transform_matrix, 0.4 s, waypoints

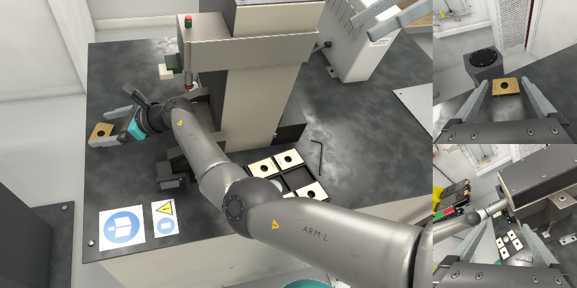R 397 110 370, 3 79 -62, 87 -32 -37, 80. L 535 576 33, 35 78 -51, 91 -41 0, 76. Camera 55 441 623, 54 -18 -82, -22 -97 7
right matrix: 0.494 0.869 0.030 0.397 0.525 -0.325 0.787 0.110 0.694 -0.373 -0.616 0.370; gripper: 0.080
left matrix: 0.205 0.914 0.350 0.535 0.471 -0.406 0.783 0.576 0.858 0.004 -0.513 0.033; gripper: 0.076

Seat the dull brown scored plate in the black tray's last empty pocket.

right matrix: 0.493 0.869 0.029 0.397 0.525 -0.324 0.787 0.110 0.694 -0.373 -0.616 0.370
left matrix: 0.198 0.929 0.312 0.536 0.501 -0.369 0.783 0.576 0.842 0.002 -0.539 0.025
